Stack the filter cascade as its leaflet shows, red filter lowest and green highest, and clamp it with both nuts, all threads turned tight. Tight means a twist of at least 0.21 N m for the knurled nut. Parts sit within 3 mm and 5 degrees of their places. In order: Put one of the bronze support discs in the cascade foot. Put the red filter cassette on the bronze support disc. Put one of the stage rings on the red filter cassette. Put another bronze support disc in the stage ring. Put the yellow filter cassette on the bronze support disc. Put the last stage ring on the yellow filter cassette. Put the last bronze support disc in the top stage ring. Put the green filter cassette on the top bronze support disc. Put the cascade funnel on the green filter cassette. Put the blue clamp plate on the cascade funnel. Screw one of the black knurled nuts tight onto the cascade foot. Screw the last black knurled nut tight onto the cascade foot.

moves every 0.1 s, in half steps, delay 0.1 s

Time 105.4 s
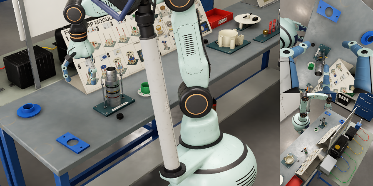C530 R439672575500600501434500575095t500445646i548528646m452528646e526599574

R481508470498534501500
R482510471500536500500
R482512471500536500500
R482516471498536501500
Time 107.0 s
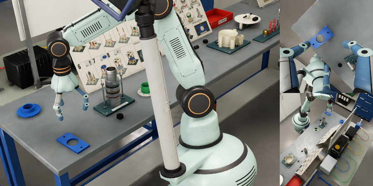C530 R424695553500600500541499591095t500445646i548528646m452528646e507604570

R496556493500534500500
R495558496500532500500
R496548497500526500500
R499536498500518500500
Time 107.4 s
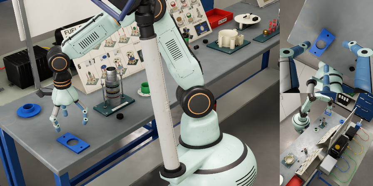C530 R423707552501600500562500578095t500445646i548528646m452528646e501606569

R502520499
R500506500501502502500
R500500500
hold
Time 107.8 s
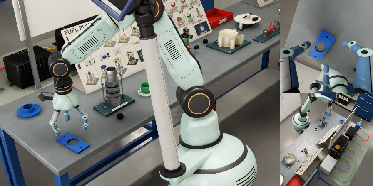C530 R423711552500600500567500574095t500445646i548528646m452528646e499607569

R500504500
R500522500
R500540500498502501500
R499550498
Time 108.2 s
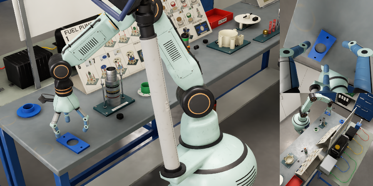C530 R424713552500600500567500574095t500445646i548528646m452528646e499607568

R499550498500502500500
R500540500
R500524500
R500510500
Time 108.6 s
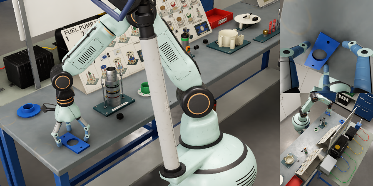C530 R423723552500600500568500573095t500445646i548528646m452528646e494609568

hold
R500504500
Rm499501501
Rt500507501i494497501m506497501
Rt500513501i489494501m511494501
Rt500511500i489494500
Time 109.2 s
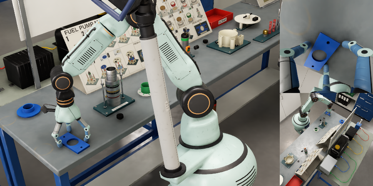C530 R423724552500600500568500573091t500448647i547527646m452527646e493610568

Rt500507500i490494500m511494500
Rt500501500i499499500m501500500
Rt500505499i495496499m506496499
Rt500510498i490493498m511493498
Rt500513498i486491498m515491498
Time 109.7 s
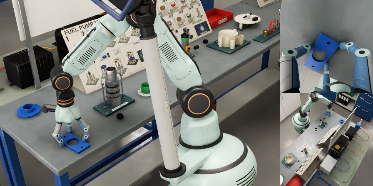C530 R424724552500600500568500573079t500454647i541525646m458525646e493610568

hold
Rt500514497i488490498m512491498
hold
hold
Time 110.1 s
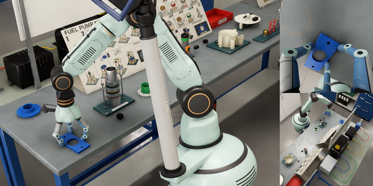C530 R424724552500600500568500573070t500455647i534524646m465524646e493610568

hold
R500498500
R500490500
R500484500
R500480500
R500468500
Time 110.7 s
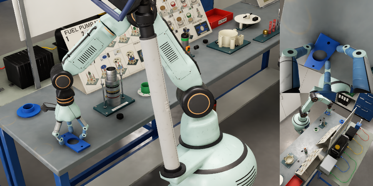C530 R424722552500600500568500573063t500456646i530523645m470522645e494609568

R500450500
R501428502500490500500
R502412503500480500500
R504406507500472500500
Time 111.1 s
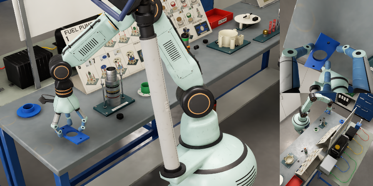C530 R424714552500600500567500574063t500456646i529522645m471523645e500607569

R506406510499466498500
R509418516499464498500
R512426521500462500500
R515434526500462500500
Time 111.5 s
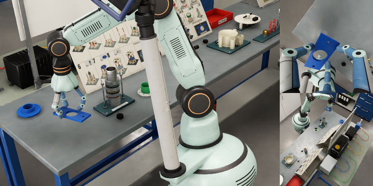C530 R425693554500600500548501587063t500456646i529522645m471523645e508603570

R518440531500464500500
R521446537502464499500
R524454542502464499500
R526462545500464500500
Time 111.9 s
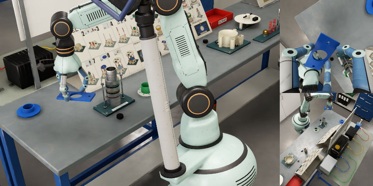C530 R429677561500600500518500598063t500456646i529523645m471523645e515601572

R527470549500464500500
R529478552501464497500
R530484554502462499500
R532492558502462499500
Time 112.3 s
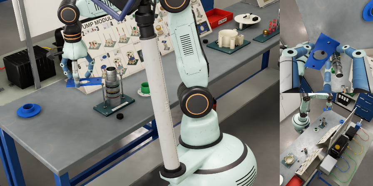C530 R435671572500600499491501600063t500456646i529523645m471523645e523600574

R535496558502464499500
R534500561500464500500
R536502564500462500500
R538502568502462499500
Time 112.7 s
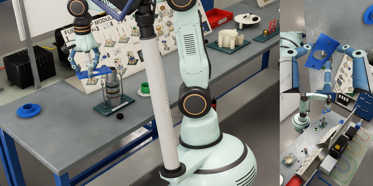C530 R442670585500600499463501593063t500456646i529523645m471523645e529599573

R539506570502464499500
R538510571502468499500
R535514565502474499500
R526520547502482499500
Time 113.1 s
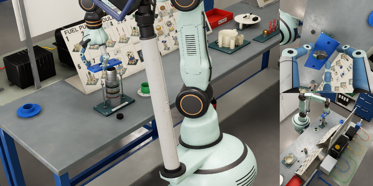C530 R451671600500600499439501579063t500456646i529523645m471523645e534598571

R516522528502488499500
R507512512
R502504503502498499500
hold
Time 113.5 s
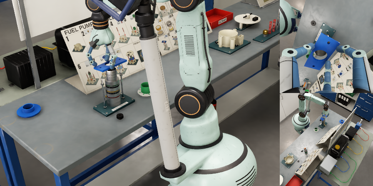C530 R455675608500600499432501573063t500456646i529523645m471523645e534598570

hold
R501508497508500507500
R503514496513502515500
R504508495510502513500
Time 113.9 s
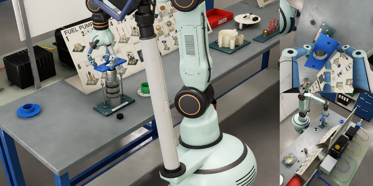C530 R455676608498600502431497573063t500456646i529523645m471523645e535598570

R502502499505500504500
hold
hold
R502508499
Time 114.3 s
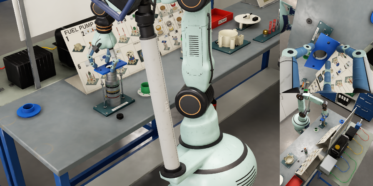C530 R456677607493600507432490573063t500456646i529523645m471523645e539598568

R503516501498500501500
R501520502
R500520500
R499520498
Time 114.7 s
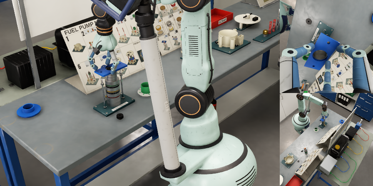C530 R456680607493600506432491573063t500456646i529523645m471523645e539598568

R500518500
R500518500
R500520500
R500520500
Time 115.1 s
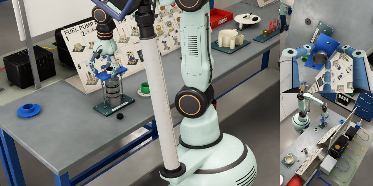C530 R456684607493600506432491573063t500456646i529523645m471523645e537598569

R500518500
R500518500
R500516500
R502510499
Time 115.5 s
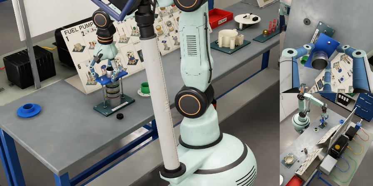C530 R456689607493600506432491573063t500456646i529523645m471523645e536598569

R502504499
R500502500
hold
Rt500510499i497494499m503494499
Rt500503500i499498500m501498500
Rt500499500i501501500m499501500
Rt500497500i503502500m497502500
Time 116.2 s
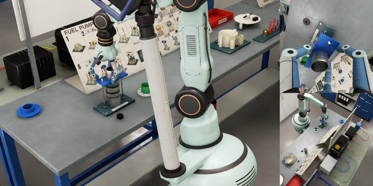C530 R456690607493600506432490573063t500456646i529523645m471523645e536598569

Rt500495500i505503500m495503500
Rt500490500i513504501m485505501
Rt500494500i512503501m486503501
Rt500498500i510501501m490501501
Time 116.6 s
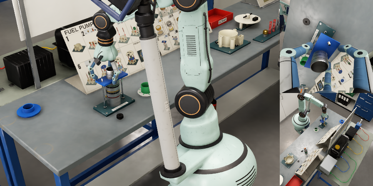C530 R456690607493600506432491573076t500450646i535526646m465526646e536598569

Rm496499500
hold
R500498500m499499500
R500488500
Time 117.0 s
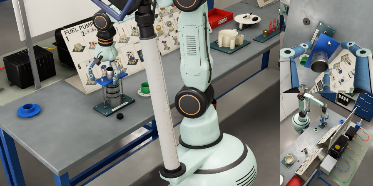C530 R456690607493600506432491573088t500447646i544526647m455526646e536598569

R500474500499500498500
R500462500495500496500
R498454501494500494500
R498458501492500491500
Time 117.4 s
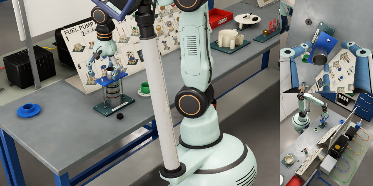C530 R456684607494600504432493573088t500448646i545526647m455526646e536598569

R498466501492500491500
R500482500494500494500
R500494500498500497500
hold
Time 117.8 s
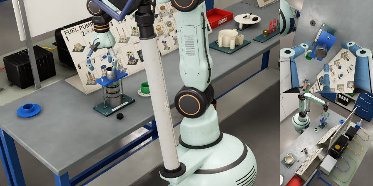C530 R456678607500600500432500573088t500448646i545526647m455526646e534598570

hold
R497486495500492500500t500506500i495497500m505497500
R491472489500482500500t500512500i490494500m511494500
R484472479500474500500t500512500i490494500m511494500
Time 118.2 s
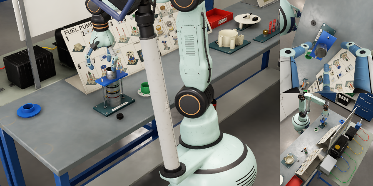C530 R455676607500600500430500571086t500449646i544526647m456526646e534598570

R478478473500470500500t500512500i490493500m510494500
R475486468500468500500t500512500i490493500m510494500
R473492465500470500500t500505500i496497499m504498500
R478498469500476500500t500504499i494497498m506497499
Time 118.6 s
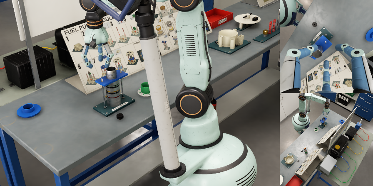C530 R450671600500600500414500552052t500467647i530517647m470517646e533598571

R482498476498482501500t500504500i495498500m504498500
R489498485i497498500
Rt500500501i500500501m500499500
Rt500505499i494496498m507496498
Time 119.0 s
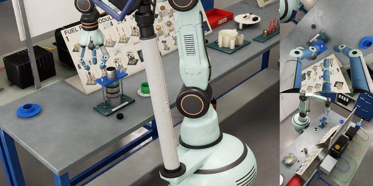C530 R447671596500600500409500542043t500471646i526515646m474515646e531598572

Rt500501500i500500501m500500501
Rt500504499i496498499m504498499
Rt500498501i502501501m498501501 B499497500
B499493500
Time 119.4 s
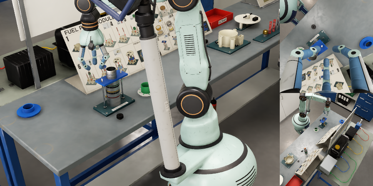C530 R447671596500600500410500543037t500474646i523513646m477513646e531598572

B498489500
B496484500
B495480500
R503500501 B495476500
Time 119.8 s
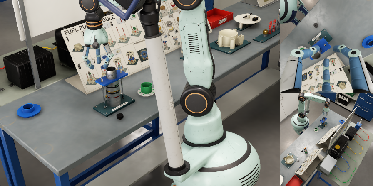C530 R451671598500600500410500543041t500471647i525514647m475514646e535598575

B494472500
B493469500
B493467500
B492465500
